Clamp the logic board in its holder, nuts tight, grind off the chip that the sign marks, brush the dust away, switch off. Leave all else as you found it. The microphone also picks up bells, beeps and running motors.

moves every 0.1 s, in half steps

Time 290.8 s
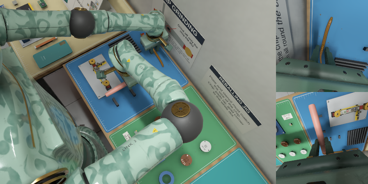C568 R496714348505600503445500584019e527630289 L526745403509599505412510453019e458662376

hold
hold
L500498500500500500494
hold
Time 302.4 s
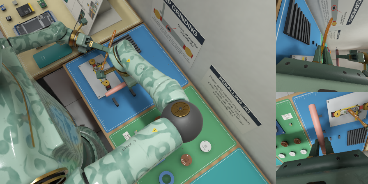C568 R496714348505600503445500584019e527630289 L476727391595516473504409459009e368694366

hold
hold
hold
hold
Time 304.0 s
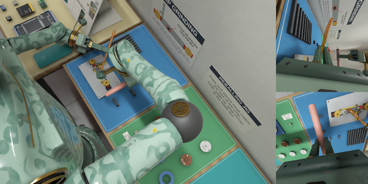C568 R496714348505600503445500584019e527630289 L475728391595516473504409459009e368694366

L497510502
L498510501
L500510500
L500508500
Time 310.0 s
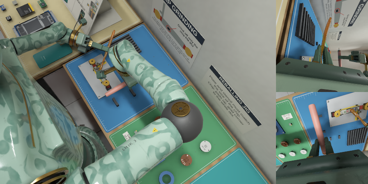C568 R496714348505600503445500584019e527630289 L474731394595516474504408461009e371695366

L485504476
L491504496
L498504517
L504504532
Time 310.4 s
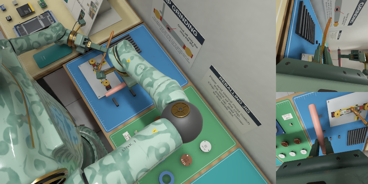C568 R495714347505600503445500584019e527630289 L474731394595516473504408461009e369695366

L505504534
L497504515
L489502492
L485502476
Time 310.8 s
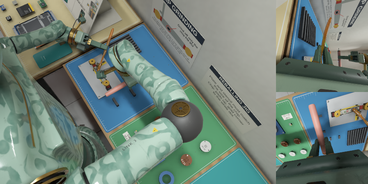C568 R496714348505600503445500584019e527630289 L473731396595515474504408461009e370695367

L485504476
L491504496
L499504519
L503504535
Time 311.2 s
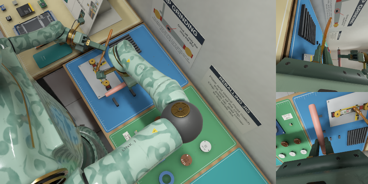C568 R495714347505600503445500584019e527630289 L472731396595515473504408461009e369695367

L503504535
L497502515
L489502492
L485502476
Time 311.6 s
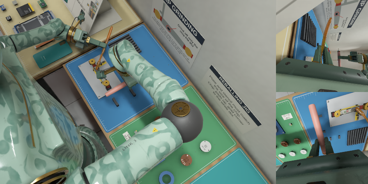C568 R496714348505600503445500584019e527630289 L472731398595516474504408461009e370694368

L484504475
L491506496
L501506518
L506504531
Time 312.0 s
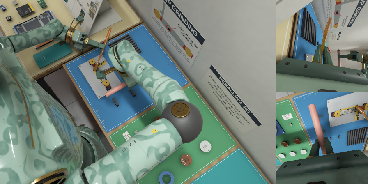C568 R495714347505600503445500584019e527630289 L471731398595515473504408461009e369694368

L507502528
L500490509
L499480482
L512484456e481498483
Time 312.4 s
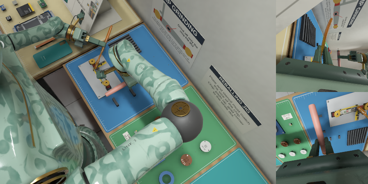C568 R496714348505600503445500584019e527630289 L472729398595517474504409459009e369694369

L527492446
L523498462
hold
hold
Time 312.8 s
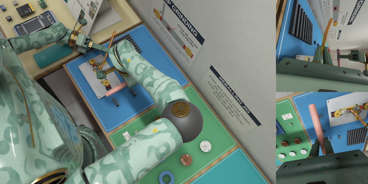C568 R496714348505600503445500584019e527630289 L475729392595516473504409459009e368694366

hold
hold
hold
hold
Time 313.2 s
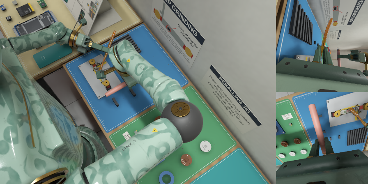C568 R496714348505600503445500584019e527630289 L475729392595516473504409459009e368694366

hold
hold
hold
hold
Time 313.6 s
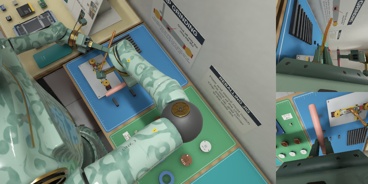C568 R496714348505600503445500584019e527630289 L475729392595516473504409459009e368694366

hold
hold
hold
L505512497
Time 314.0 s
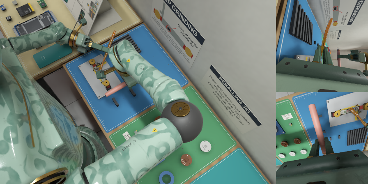C568 R496714348505600503445500584019e527630289 L475729392595516473504409459009e368694366

L511524499
L512518509
L506510519
L499504510
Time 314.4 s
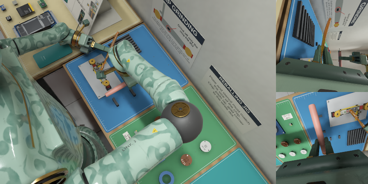C568 R496714348505600503445500584019e527630289 L477732394595516473504408461009e372695367

L491502491
L486502478
L483504477
L490504494
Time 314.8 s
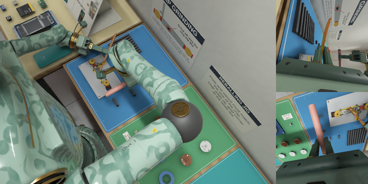C568 R496714348505600503445500584019e527630289 L475732391595516474504408461009e370695365

L499504514
L505504529
L506504531
L499502514
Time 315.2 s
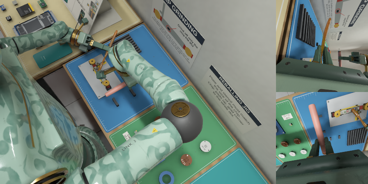C568 R496714348505600503445500584019e527630289 L476732396595516473504408461009e372695368

L489502492
L484502479
L483504477
L493504495
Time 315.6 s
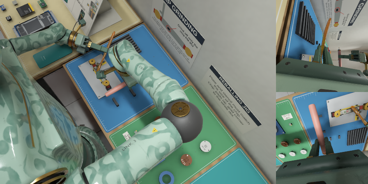C568 R496714348505600503445500584019e527630289 L474732393595516474504408461009e370695366

L500504516
L506504531
L506504531
L498502513
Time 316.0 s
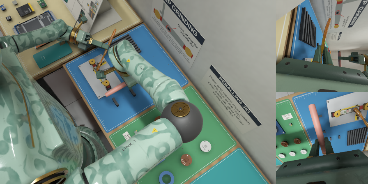C568 R496714348505600503445500584019e527630289 L475732398595516473504408461009e372695369

L489502492
L484502479
L485504476
L493504495
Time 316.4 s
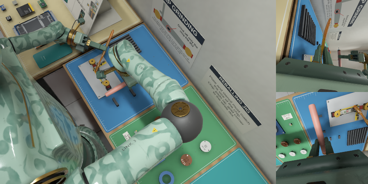C568 R495714348505600503445500584019e527630289 L472732395595515474504408461009e369694367

L500504516
L505504529
L506504531
L498504513
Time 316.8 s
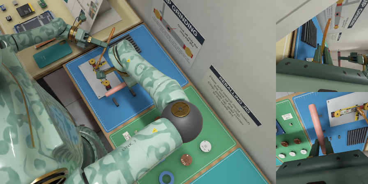C568 R495714348505600503445500584019e527630289 L473732400595516473504408461009e372694370

L489502492
L485504476
L487502473
L495492487
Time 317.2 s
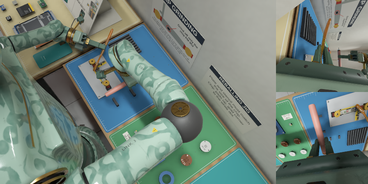C568 R495714348505600503445500584019e527630289 L471731397595516474504408461009e369694367

L507482501
L524484485
L533494461
L524510464
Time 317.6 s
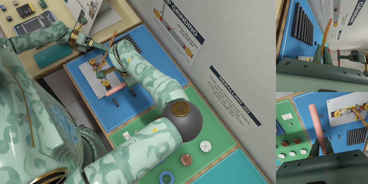C568 R496714348505600503445500584019e527630289 L476729392595516473504409459009e370695367

L508520482
L496516489
L489510483
L493506495
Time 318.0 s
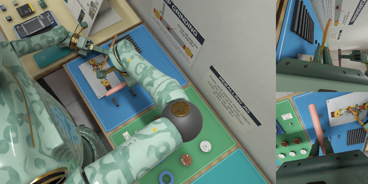C568 R496714348505600503445500584019e527630289 L476732390595516474504408461009e370696364

L499504514
L504504532
L505504534
L499502514
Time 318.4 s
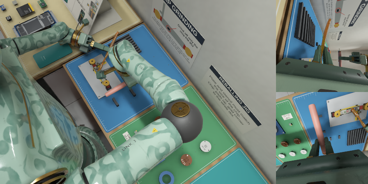C568 R496714348505600503445500584019e527630289 L477732395595516473504408461009e372695367

L489502492
L484502479
L483504477
L491504496
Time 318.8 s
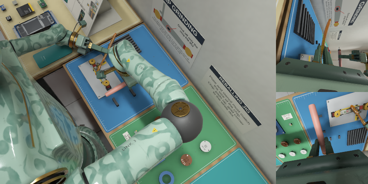C568 R496714348505600503445500584019e527630289 L474732392595516474504408461009e370695365

L500504516
L507502533
L506502536
L497502515
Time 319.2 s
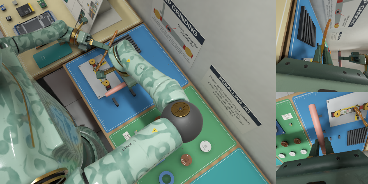C568 R496714348505600503445500584019e527630289 L475732397595516473504408461009e372695368

L489502492
L484502479
L483504477
L491504496
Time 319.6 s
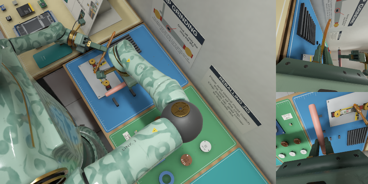C568 R496714348505600503445500584019e527630289 L473732394595516473504408461009e370695366

L500504516
L507502533
L507502533
L499502514
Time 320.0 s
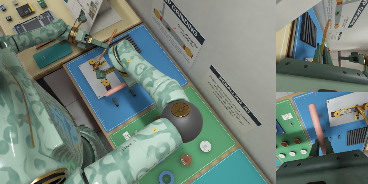C568 R496714348505600503445500584019e527630289 L474732399595516473504408461009e372695369

L490502494
L484502479
L483502477
L491502496
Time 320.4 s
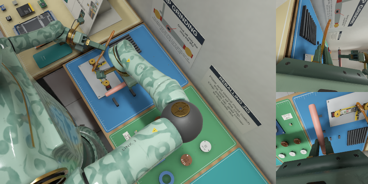C568 R495714348505600503445500584019e527630289 L471732396595516473504408460009e369694367

L502502520
L509502532
L509500529
L502490508e493494508
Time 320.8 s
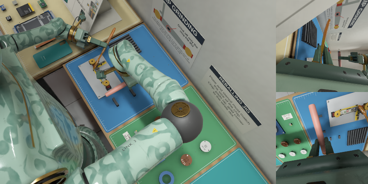C568 R496714348505600503445500584019e527630289 L473732400595516473504408461009e372694370

L498478485
L512482459
L527492446
L524498461
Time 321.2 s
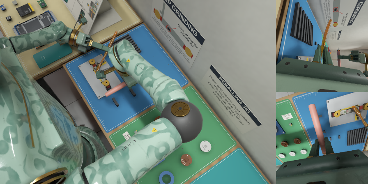C568 R496714348505600503445500584019e527630289 L476729392595516473504409459009e369694367

hold
L499500498
hold
hold
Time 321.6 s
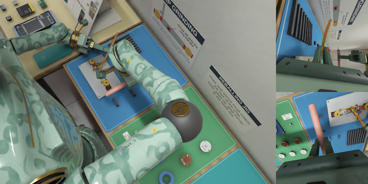C568 R495714348505600503445500584019e527630289 L477729392595516473504409459009e369695366

hold
hold
hold
hold
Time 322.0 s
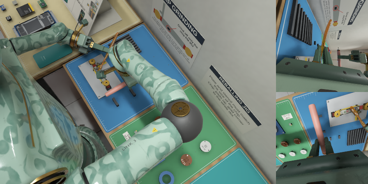C568 R496714348505600503445500584019e527630289 L477729392595516473504409459009e369695366

hold
hold
hold
hold
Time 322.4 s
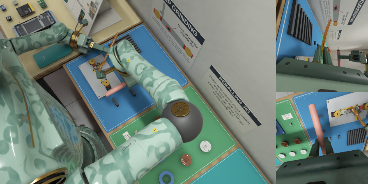C568 R496714348505600503445500584019e527630289 L477729392595516473504409459009e369695366

hold
L502500499
L510508492505500497500
L518514488511500496500
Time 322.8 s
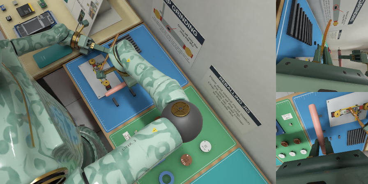C568 R495714348505600503445500584019e527630289 L478730391595516474503410457009e370695366

L519510501
L512506514
L499502510
L488502495
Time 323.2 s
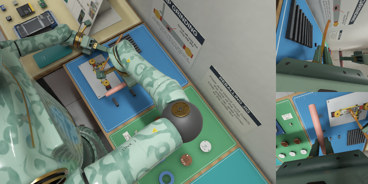C568 R496714348505600503445500584019e527630289 L480731392595516474503410456009e373696366

L481502483
L482504480
L491504496
L502504515
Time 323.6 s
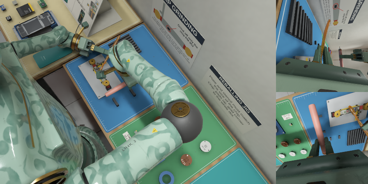C568 R495714348505600503445500584019e527630289 L478731390595515474503410457009e371696364

L507504528
L508502530506500499500
L498502513
L488502495
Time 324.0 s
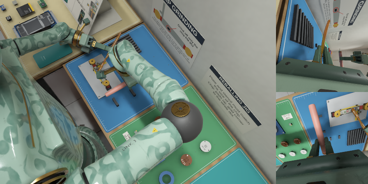C568 R496714348505600503445500584019e527630289 L478731394595515474503410456009e373696366

L483502482
L482504480
L491504496
L500506516
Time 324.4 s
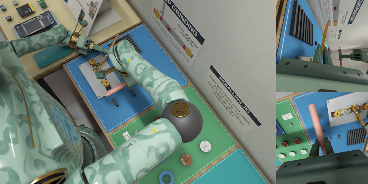C568 R495714348505600503445500584019e527630289 L476731392595515474502410456009e370696364

L507504528
L508502530
L498502513
L490502494
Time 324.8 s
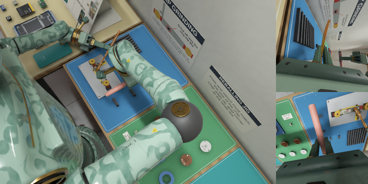C568 R496714348505600503445500584019e527630289 L477731396595515474503410456009e373695367

L483502482
L482504480
L491504496
L501504513
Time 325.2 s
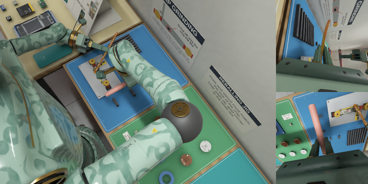C568 R495714348505600503445500584019e527630289 L475731394595515474502410456009e370695365

L507504528
L508504530
L498502513
L490502494
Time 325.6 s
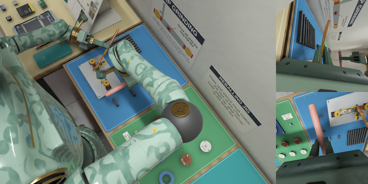C568 R496714348505600503445500584019e527630289 L476731398595515474503410456009e372695368

L484502479
L485502476
L494492490
L508484502
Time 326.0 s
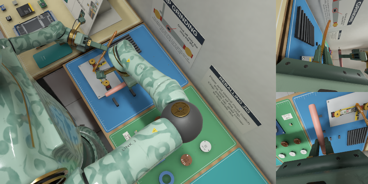C568 R495714348505600503445500584019e527630289 L474730395595516474503411455009e369695366

L526484485
L535494460
L523508462
L506518483
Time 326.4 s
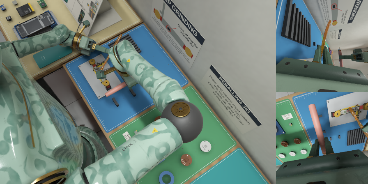C568 R496714348505600503445500584019e527630289 L479729390595516474502411454009e371696364

L494516490
L488510486
L491506496
L501506513
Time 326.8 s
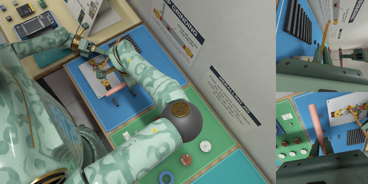C568 R495714347505600503445500584019e527630289 L478731389595515474503410456009e371696363

L508504530
L509502532
L501502513
L489500492
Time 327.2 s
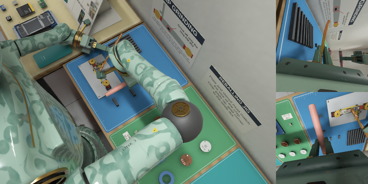C568 R496714348505600503445500584019e527630289 L479731393595515474503410456009e373696366

L481502483
L480504481
L489504497
L502504515
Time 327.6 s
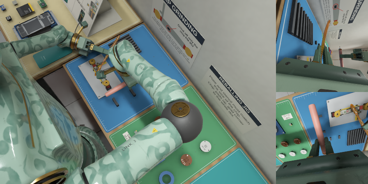C568 R495714348505600503445500584019e527630289 L477731391595516474503410456009e370696363

L510502531
L509502532
L499502514
L488500495
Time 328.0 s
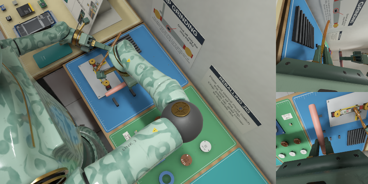C568 R496714348505600503445500584019e527630289 L478731395595515474503410456009e373696367

L481502483
L480504481
L491504496
L502502515
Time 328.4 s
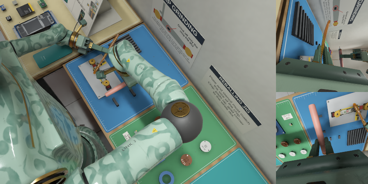C568 R495714348505600503445500584019e527630289 L475731393595516474503410456009e370696364

L509502532
L509502532
L501502513
L489500492
